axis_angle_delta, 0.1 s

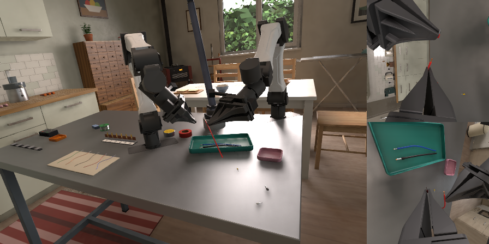R 245 -181 133, 19 61 -77, 27 72 64, 4. L 301 -144 133, 31 -85 -43, -13 41 -90, 2. Camera 889 -393 346, -92 25 -30, 30 95 -11

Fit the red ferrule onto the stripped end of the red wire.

right position: 0.1 0.7 0.1; rotation: 0.92 0.15 -0.37 2.8; gripper: 0.0
left position: 0.0 0.0 0.0; gripper: 0.0
